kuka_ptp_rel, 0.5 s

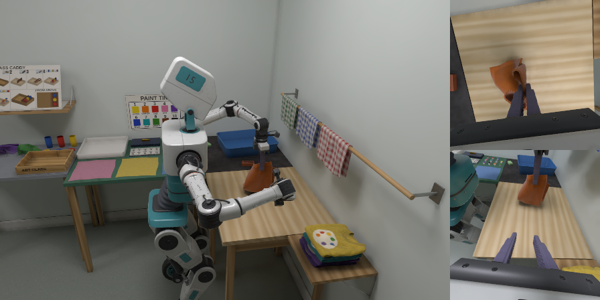R joints 65 85 -57 100 -49 82 110, 406 -315 206, 8 70 -71, 99 -11 0, 46. L joints 107 14 -94 90 102 -89 75, 461 15 190, 8 0 -100, 0 -100 0, 8. Torso joints 313. Base. Camera -33 -1416 1024, 18 88 -44, 98 -18 2

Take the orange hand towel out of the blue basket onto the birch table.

L: PTP_REL {A1 -5.67, A2 -9.88, A3 -2.30, A4 -7.70, A5 -3.82, A6 3.71, A7 1.87}
L: GRIP(5.9)
